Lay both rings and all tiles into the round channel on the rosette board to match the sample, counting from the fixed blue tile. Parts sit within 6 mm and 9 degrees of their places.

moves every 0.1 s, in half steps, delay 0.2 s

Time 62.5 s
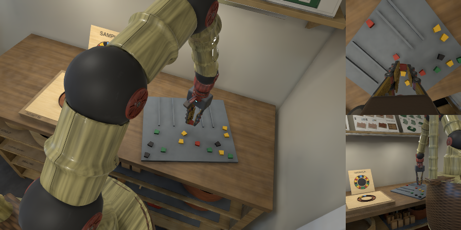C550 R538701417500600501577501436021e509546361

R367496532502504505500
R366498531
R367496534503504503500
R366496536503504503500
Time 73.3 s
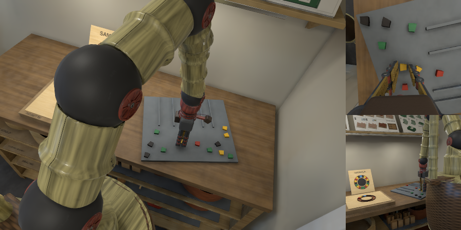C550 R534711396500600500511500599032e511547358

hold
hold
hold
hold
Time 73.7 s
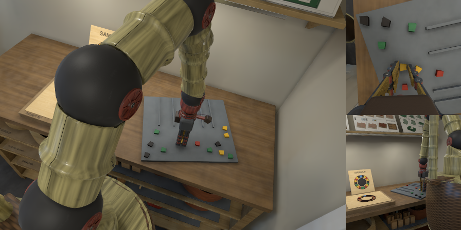C550 R534711396500600500511500599023e511547358

hold
R499486497502500501496
R496474499
R483460504500506500500
R463454512499516502500
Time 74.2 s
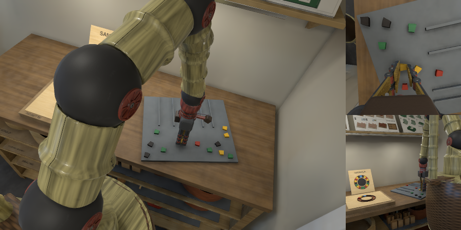C550 R534709396500600500511500599021e510545356

R432458525499528502500
R403470535501538503500
R384482545501546503500
R375492546500550504500
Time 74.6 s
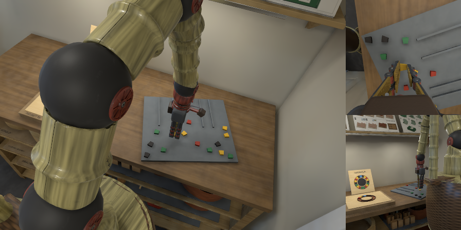C550 R524702400500600500526500597021e504539356

R374498548500552506500
R374498548502552507500
R374498548502552507500
R372496547502554507500
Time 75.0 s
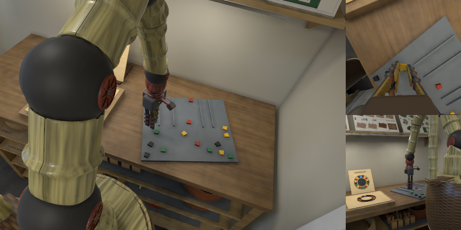C550 R494700412498600501563500578021e485538363

R372496547500554506500
R373496550500552506500
R374498548500552506500
R374498548502552507500
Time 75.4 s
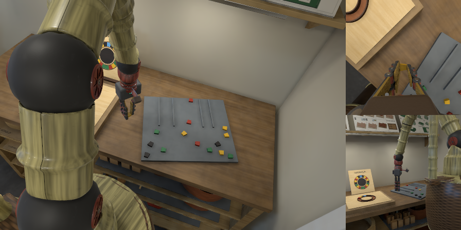C550 R471700421497600502585502552021e473539366

R374498548500552506500
R374496548499552508500
R374496548499552508500
R374496548500552506500
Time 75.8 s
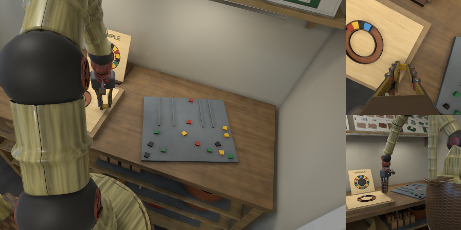C550 R444701431495600503598505517021e457543370

R374498548500552506500
R379498545499550508500
R392500540499546508500
R407502535500540506500
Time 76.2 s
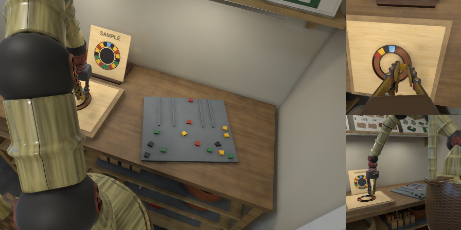C550 R414701443493600504596508475021e439551374

R430502526499530504500
R450502517500520504500
R472500511500512504500
R489500502501506503500
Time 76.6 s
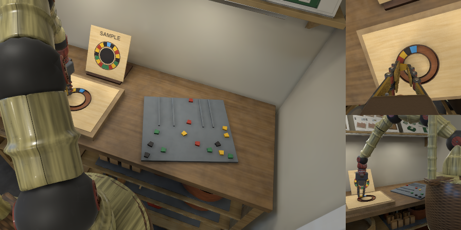C550 R398702449491599505588510453021e431557376

Re492512516
R501498496
hold
hold
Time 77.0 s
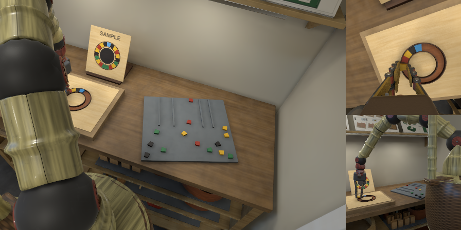C550 R396702450490599505586511451021e431558376

hold
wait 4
R501494496
hold
hold
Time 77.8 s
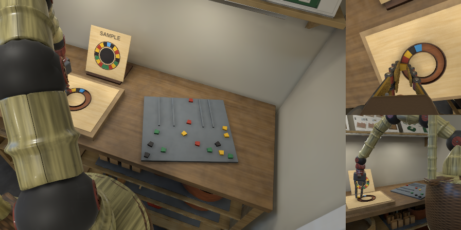C550 R396702450490599505586511451021e431558376

hold
R501502496
R501506496
R501506496
R501504496
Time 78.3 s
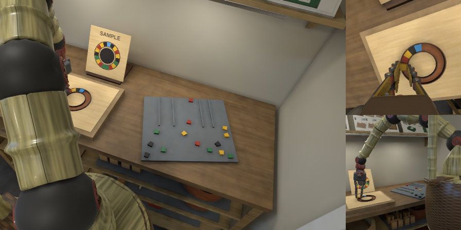C550 R396703450490599505586511451021e431558376

R504502495
R507498494500502500500
R503496497498504495500
R501498498494504489500
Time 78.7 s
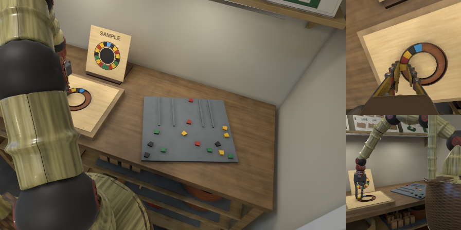C550 R397705449490599505586511451021e431559377

R498500499492504486500
R500500500494504489500
hold
hold
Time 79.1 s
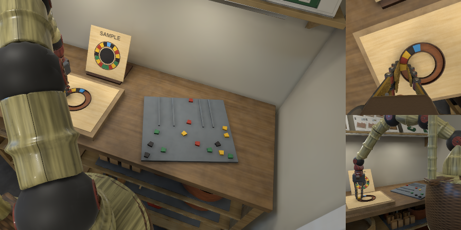C550 R397705450497600501585503448021e428562378

hold
hold
R501496496501500498511
hold
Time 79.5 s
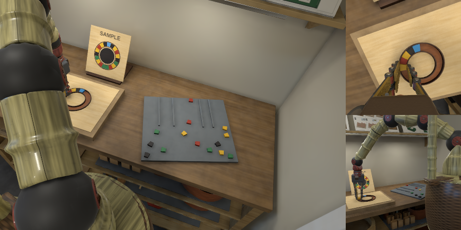C550 R397705450499600500585501447021e428563378

hold
hold
hold
hold
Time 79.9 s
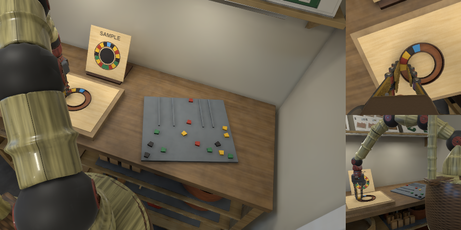C550 R397705450500600501585500447023e427563378

hold
hold
R501492498
R504488495500498500500
R518484488500492500500
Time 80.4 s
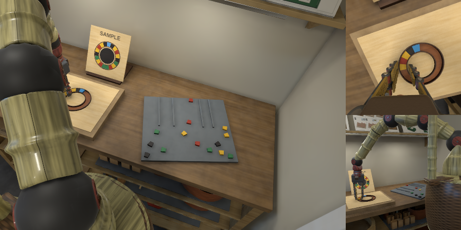C550 R397705450500600501585500447032e427563378

R535484477500484500500
R565484461500472500500
R590488445500460500500
R609490435500452500500
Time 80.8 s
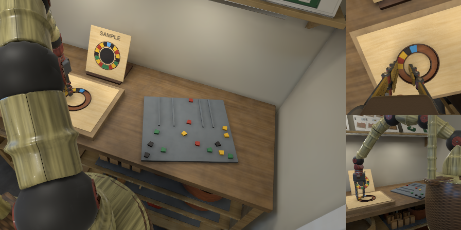C550 R402703447500600501589500455032e431557376

R617494430500448500500
R618496428499448497500
R618498428499446497500
R617498430499446497500
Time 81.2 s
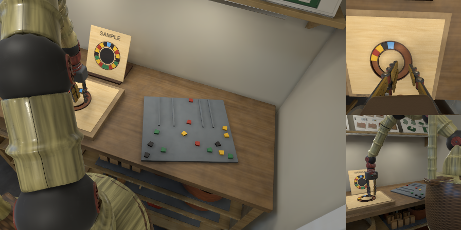C550 R422702436499600501599501484032e441548373

R618498428501446498500
R618498428501446498500
R620498429499446497500
R620496429499446497500
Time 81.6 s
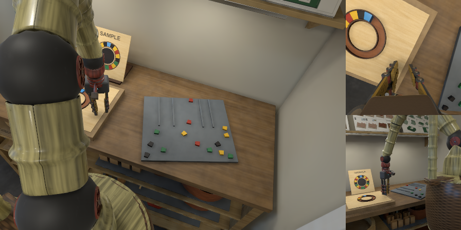C550 R450702419499600501596501528032e459539367

R619498430499446497500
R617502430499446497500
R615506431499448497500
R604510437499454497500
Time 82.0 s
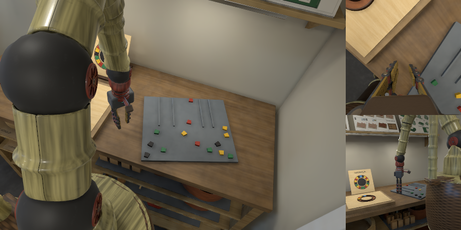C550 R475702405499600500578501563032e475535363

R589514447499460497500
R568516458499468497500
R548516471501478498500
R527512485501488498500
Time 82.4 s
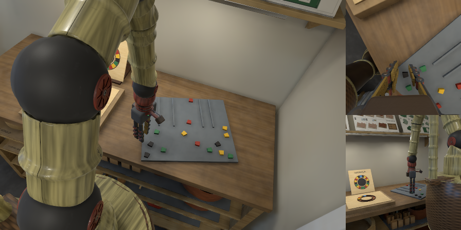C550 R494704394499600500556501583032e486536360

R514508491499494497500
hold
hold
hold
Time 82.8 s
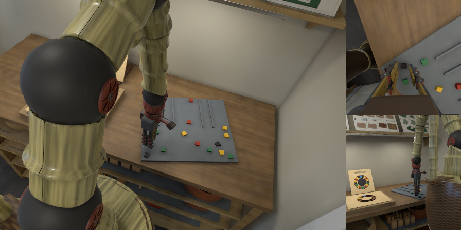C550 R501708390499600500546501589032e492538360

R503504497
R505510498503498499500
R503514497
R501510496
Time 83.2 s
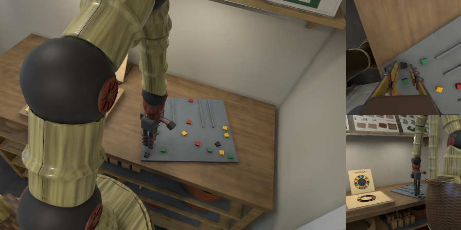C550 R501709390500600500546500589032e492539360

R501506496
R501500498
hold
hold
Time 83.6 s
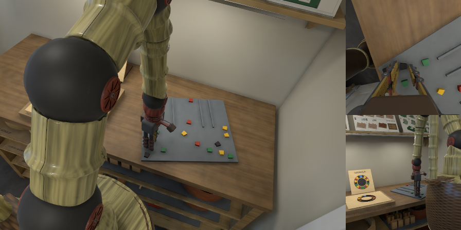C550 R502711390500600500545499589032e492541361

R501496496500500500486
hold
hold
hold
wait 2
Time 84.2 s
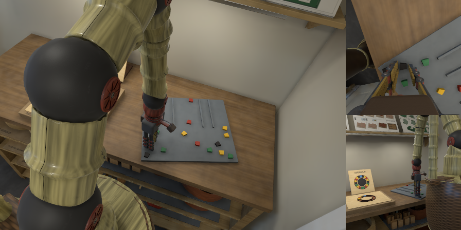C550 R502711390500600500545500589031e492541361

hold
hold
R499498497500500500496
hold
hold
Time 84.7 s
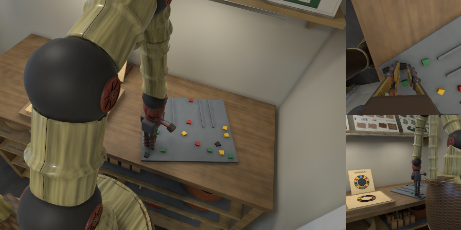C550 R502711390500600500545500589021e492541361

hold
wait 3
R501486498
R498474499500502500500
R484460507502506501500
